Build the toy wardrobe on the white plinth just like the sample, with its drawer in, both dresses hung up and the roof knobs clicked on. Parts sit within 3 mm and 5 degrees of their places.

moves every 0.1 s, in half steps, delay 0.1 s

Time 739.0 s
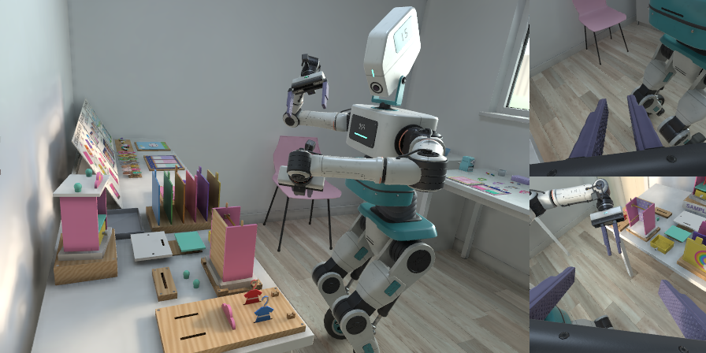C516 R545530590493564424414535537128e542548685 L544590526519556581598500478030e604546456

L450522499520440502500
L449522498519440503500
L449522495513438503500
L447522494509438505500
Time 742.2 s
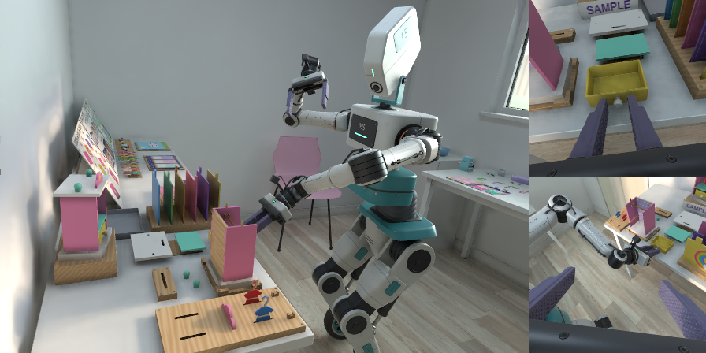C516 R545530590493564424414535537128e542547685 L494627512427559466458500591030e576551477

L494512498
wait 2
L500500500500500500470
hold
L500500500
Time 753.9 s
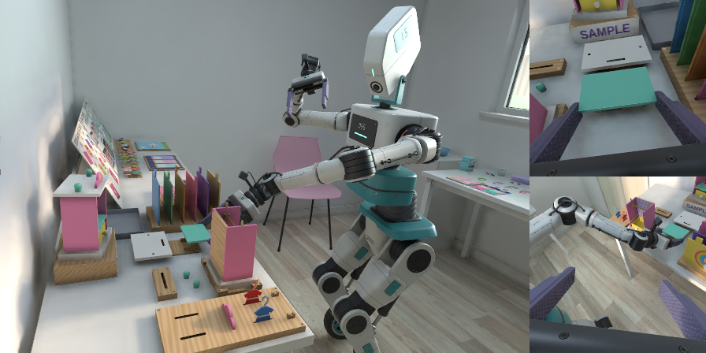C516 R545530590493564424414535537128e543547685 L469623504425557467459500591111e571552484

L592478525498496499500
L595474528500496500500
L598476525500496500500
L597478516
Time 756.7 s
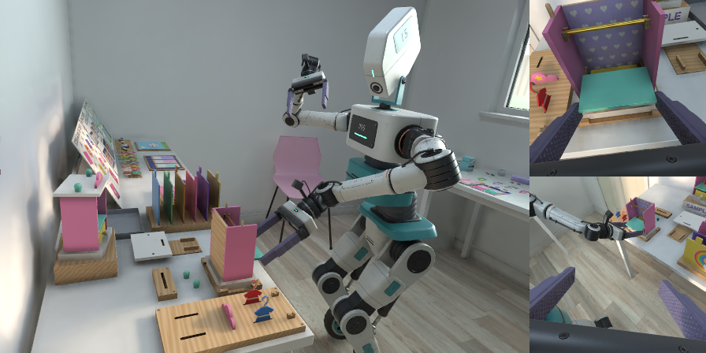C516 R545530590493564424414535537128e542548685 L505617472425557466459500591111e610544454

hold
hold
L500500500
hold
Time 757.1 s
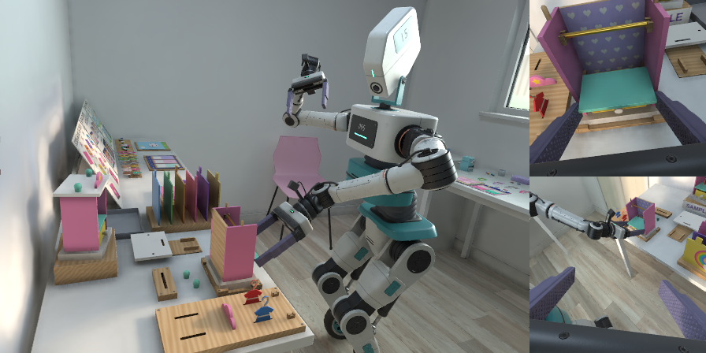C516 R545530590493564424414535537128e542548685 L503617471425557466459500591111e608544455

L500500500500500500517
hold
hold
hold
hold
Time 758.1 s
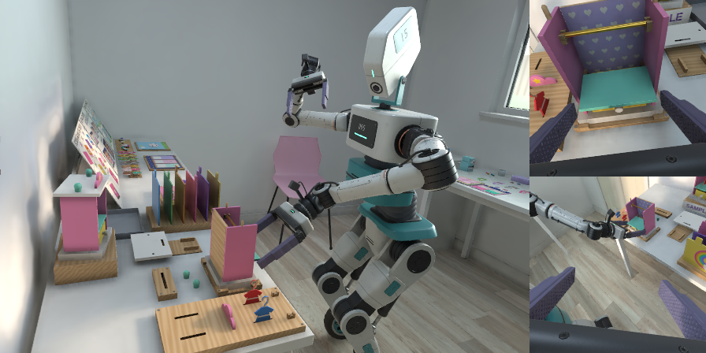C516 R545530590493564424414535537128e542548685 L504617471425557466459500591128e609544455

L525502511
L515500508
hold
hold
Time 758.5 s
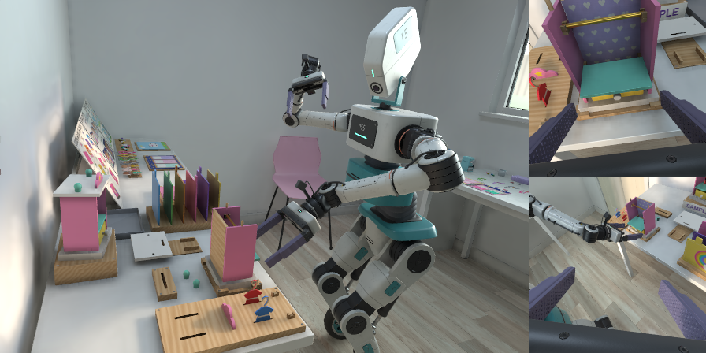C516 R545530590493564424414535537128e542548685 L509618474425557467460500592128e612544454

L498500499500500500460
L500500500500500500460
L500500500500500500460
L500500500500500500460
L500500500500500500474
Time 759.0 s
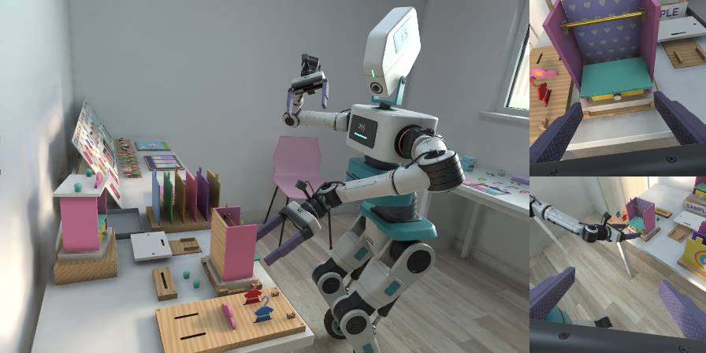C516 R545530590493564424414535537128e542548685 L509618473425557467460500592098e612544454

hold
hold
hold
hold
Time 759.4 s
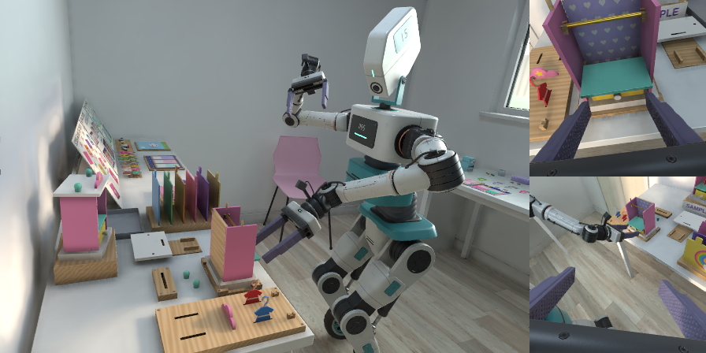C516 R545530590493564424414535537128e542548685 L509618473425557467460500592073e612544454

hold
L498500499
L490500494e489494504
L481500491
L478500492
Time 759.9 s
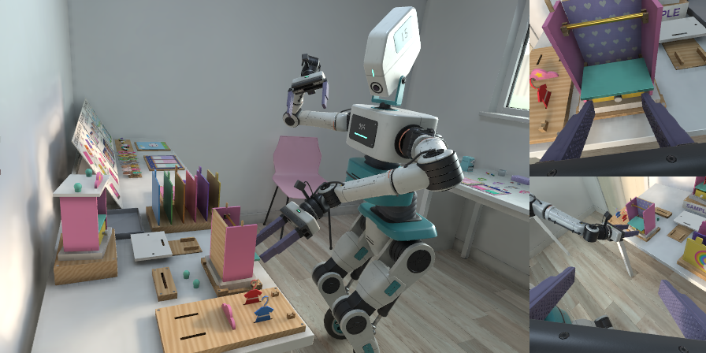C516 R545530590493564424414535537128e542548685 L508617473425557467460500592072e611543454

L480502493
L483500493
L485500492
L491500495
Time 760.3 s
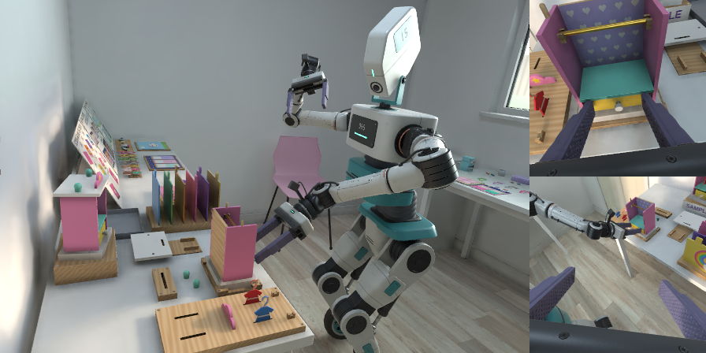C516 R545530590493564424414535537128e542548685 L504618471425557467460500592072e608543455

L497500497
hold
hold
L513488506
L528474514500500500460
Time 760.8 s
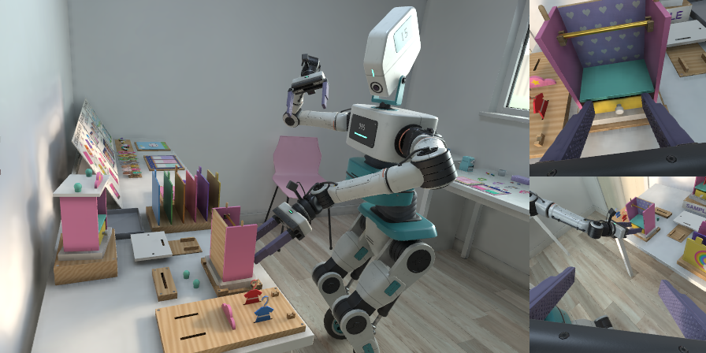C516 R545530590493564424414535537128e542547685 L503617471425557467460500592072e608543455

L536470513500500500460
L536476508500500500460
L535488491
L535500469500498500463
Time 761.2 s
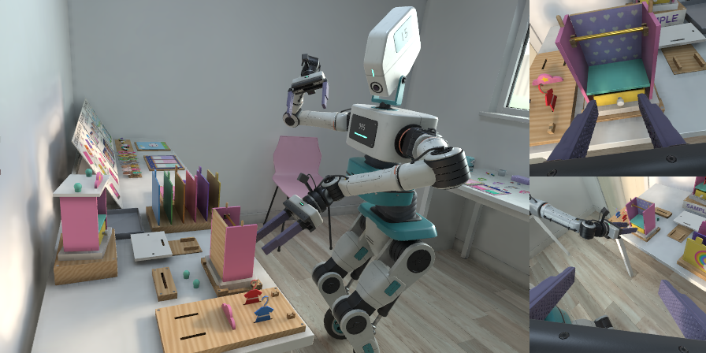C516 R545530590493564424414535537128e543548685 L511612473425557467460500592050e614542453

L532510445
L529514424
L524514412500500497500
L517512408501500496500
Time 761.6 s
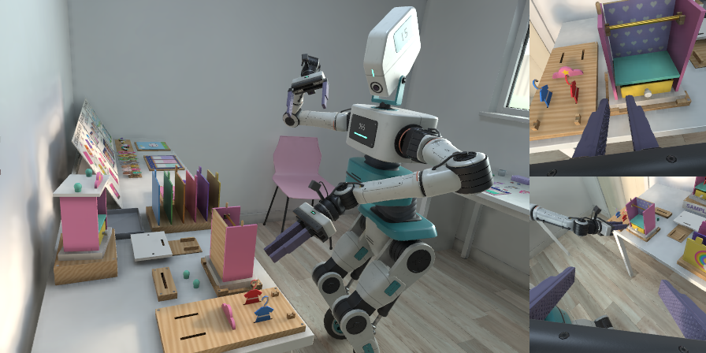C516 R545530590493564424414535537128e542548685 L518614459426558467459500591024e627543451

L507512413503500497500
L500510421
L499508438501500498500
L497506458
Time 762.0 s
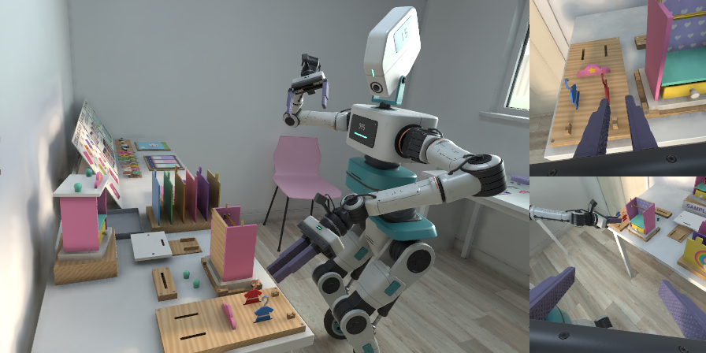C516 R545530590493564424414535537128e542548685 L519616441427560468459500591024e635544450

L497502479
hold
hold
hold
L488510495
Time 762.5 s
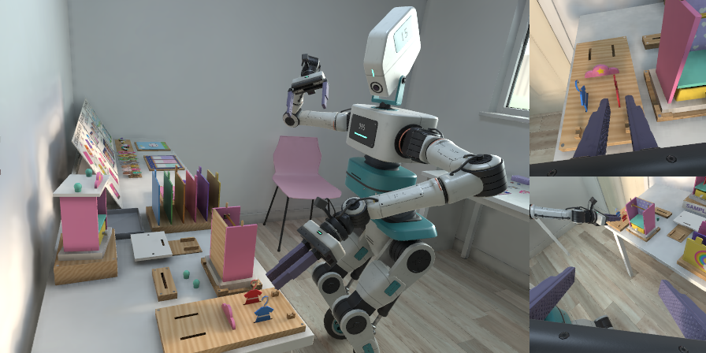C516 R545530590493564424414535537128e542547685 L518617437427560468459500591024e635544450

L475520489
L468526485500500497500
L467526487
L472522489
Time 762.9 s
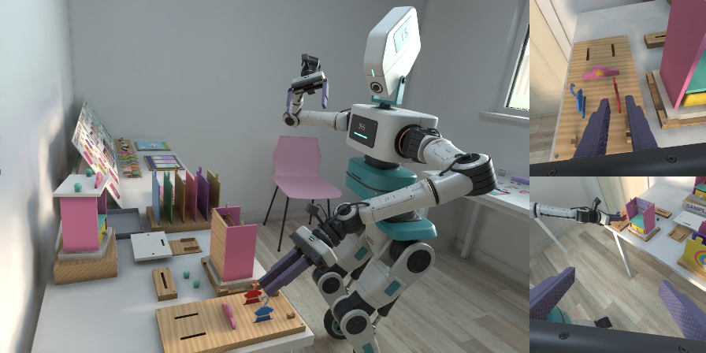C516 R545530590493564424414535537128e542547685 L513621434428561468459500591024e629544451

L480518490
L484512491
L485510492
L491506495
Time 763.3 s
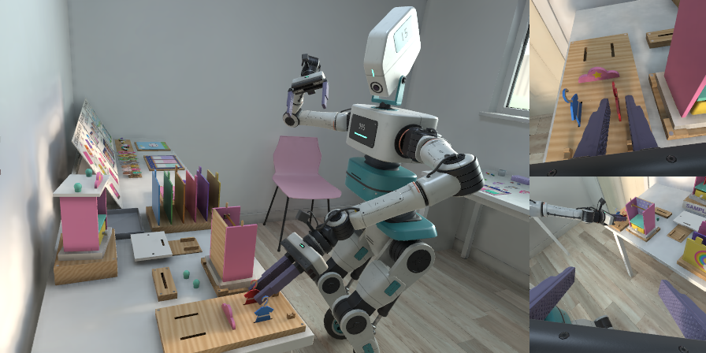C516 R545530590493564424414535537128e543547685 L508625432428561468459500591024e622545451

hold
L500500500
L500500500500500500476
hold
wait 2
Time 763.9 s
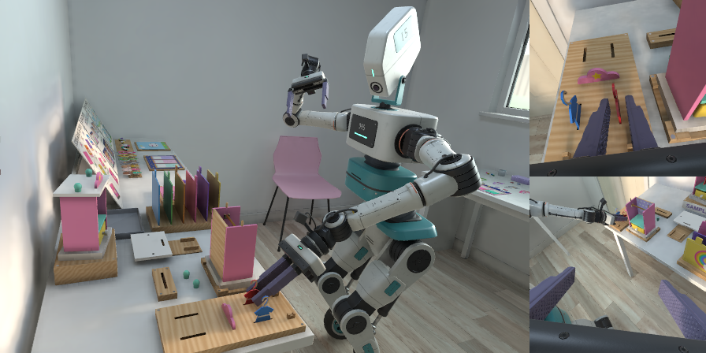C516 R545530590493564424414535537128e543547685 L507625432428561468459500591024e621545452

hold
hold
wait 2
L500486500
L502470501
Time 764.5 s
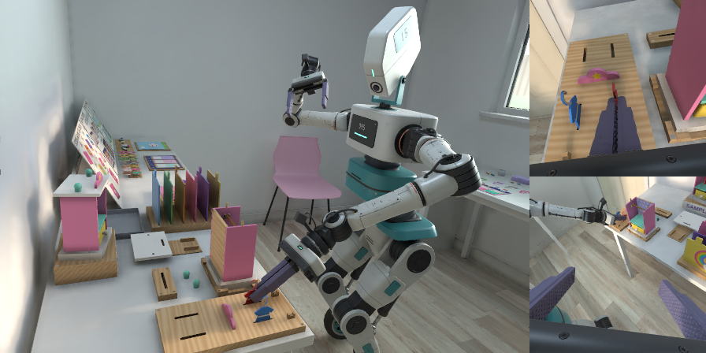C516 R545530590493564424414535537128e543548685 L508625432428561468459500591002e621545452

L505462507
L510462516
L522466538
L535468560
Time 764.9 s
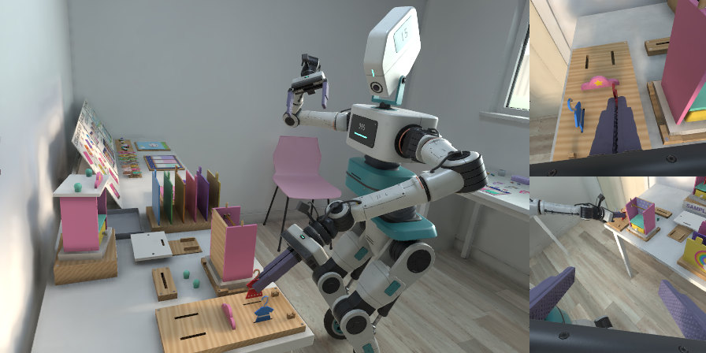C516 R545530590493564424414535537128e543548685 L509618434428561468459500591002e624543451

L543466575
L542466582
L532466582
L518466577
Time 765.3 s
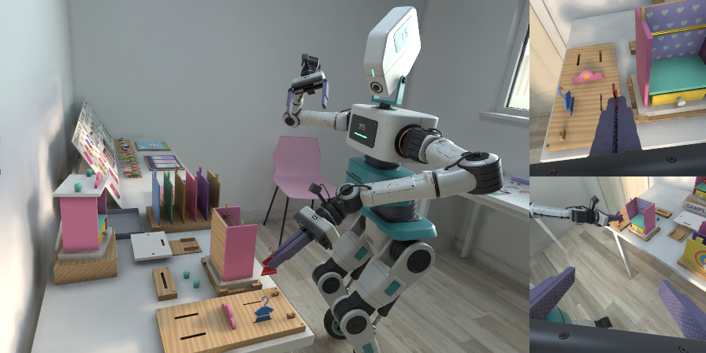C516 R545530590493564424414535537128e543548685 L518611449427561467459500591002e634543450

L493472563
L468478546
L444484528e434478506
L427488513
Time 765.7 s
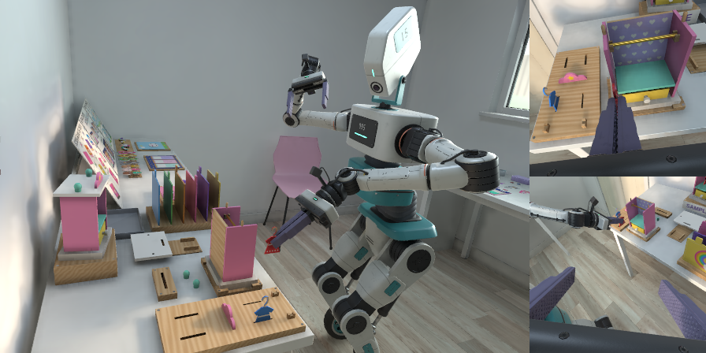C516 R545530590493564424414535537128e542547685 L517604463428561468459500591002e629541451

L434494503
L453498499
L476498497
hold
